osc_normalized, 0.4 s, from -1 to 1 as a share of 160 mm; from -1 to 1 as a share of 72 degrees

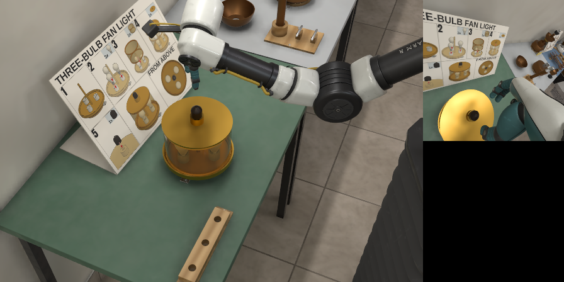R 559 -348 287, -2 16 -99, 14 -98 -16, 55, tips 15 12 124, 24 82 125, 7 82 125, -10 40 66, -21 39 60. Base. Camera 510 588 1115, 1 -66 -75, -100 0 -1

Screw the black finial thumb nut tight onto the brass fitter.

[-0.015, 0.003, 0.109, 0.002, 0.003, 0.145, -0.15, 0.000, 0.000, 0.000, 0.000, 0.000, 0.000, 0.000, 0.000, 0.000, 0.000, 0.000, 0.000, 0.000, 0.000, 0.000, 0.000, 0.000, 0.000]
